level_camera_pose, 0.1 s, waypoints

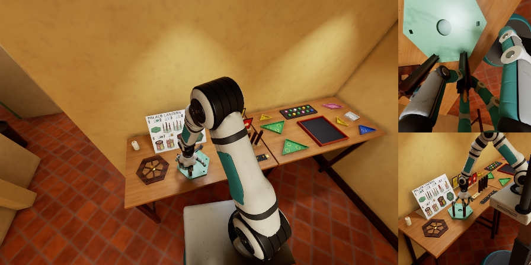R -59 829 424, 0 100 0, -21 0 -98, 7, tips 0 -12 145, 90 -29 145, 7 9 146, -7 9 146, -89 -29 145. Base. Camera 1816, 0 76 64, 100 0 0
R485707356500600500479500402007t500500500i500500500m500500500r500500500l500500500 B500500500

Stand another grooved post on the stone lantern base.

R485708356500600500479500402003t500522485m486483485r513483486l499500500
